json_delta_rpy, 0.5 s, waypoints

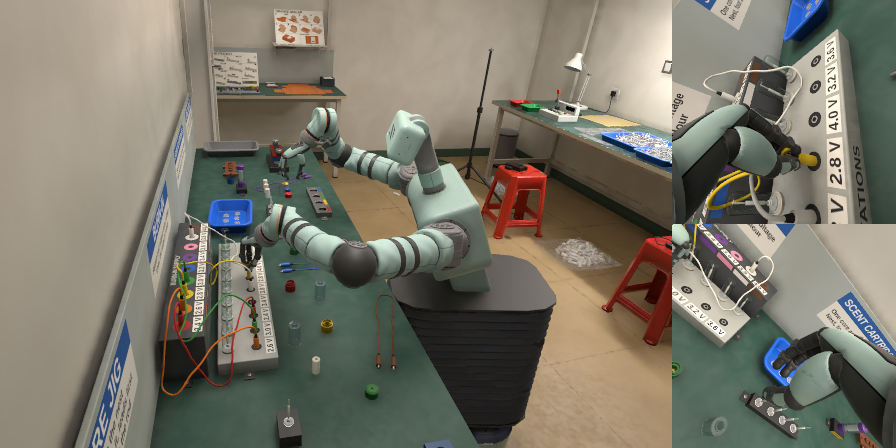R 560 -156 224, 0 0 -100, 98 17 0, 21, tips 13 22 105, 20 56 105, 6 56 105. L 648 154 73, 16 11 -98, -80 59 -7, 0, tips 11 -31 105, 20 -41 105, 5 -38 105. Base. Camera 424 1214 747, -1 -89 -45, -100 -2 5

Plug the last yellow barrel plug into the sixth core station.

{"right": {"position": {"x": 0.0, "y": -0.3, "z": 0.0}, "rotation": {"roll": 0.0, "pitch": -0.2, "yaw": -0.1}, "grip": 0.27, "thumb": {"thumb_x": 0.6, "thumb_y": -0.3, "thumb_z": -0.2}, "index": {"index_x": 0.5, "index_y": 0.6, "index_z": -0.2}, "middle": {"middle_x": 0.0, "middle_y": 1.4, "middle_z": 0.0}}, "left": {"position": {"x": 0.4, "y": -1.2, "z": 4.4}, "rotation": {"roll": 0.1, "pitch": 0.2, "yaw": 0.0}, "grip": 0.01, "thumb": {"thumb_x": 3.4, "thumb_y": -14.0, "thumb_z": -4.0}, "index": {"index_x": -1.4, "index_y": 5.1, "index_z": -1.4}, "middle": {"middle_x": 0.0, "middle_y": 3.0, "middle_z": -2.0}}, "base": {"forward": 0.4, "left": 0.1, "turn_left": 0.0}}
